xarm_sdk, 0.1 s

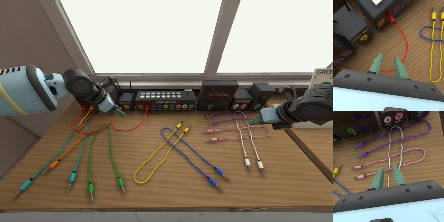R 489 -385 125, 42 1 -91, 1 -100 -1, 27. L 560 219 116, 24 -31 -92, -80 -60 -1, 34. Base. Head 0 46. Camera 190 0 502, 70 0 -72, 0 -100 0
right.set_servo_cartesian([489.0, -384.5, 125.4, -179.5, -24.8, 0.5])
right.set_gripper_position(210)
left.set_servo_cartesian([560.2, 218.9, 116.3, -179.6, -23.4, -53.2])
left.set_gripper_position(264)
base.move(0.0, 0.0, 0.0)
head.move(0.0, 45.7)

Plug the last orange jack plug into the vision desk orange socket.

right.set_servo_cartesian([489.4, -384.4, 126.1, -179.6, -24.9, 0.5])
left.set_servo_cartesian([537.4, 252.6, 119.3, -179.6, -23.4, -70.2])
head.move(0.0, 45.6)
